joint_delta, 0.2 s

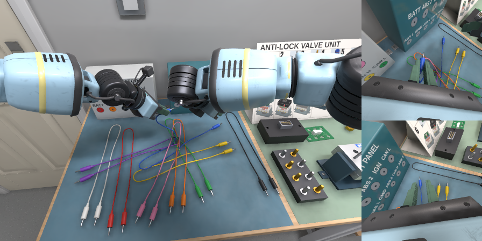R joints 124 9 -110 81 -115 97 125, 610 -116 135, 42 -53 -74, -78 -62 0, 23. L joints 130 28 -123 90 -80 22 4, 632 57 112, 40 -54 -74, -81 -59 -1, 11. Torso joints 407. Base. Head 0 46. Camera 194 0 513, 70 0 -72, 0 -100 0

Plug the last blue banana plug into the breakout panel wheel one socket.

R439452478391475458497500 L506575498549511507449489 T501 B500500500
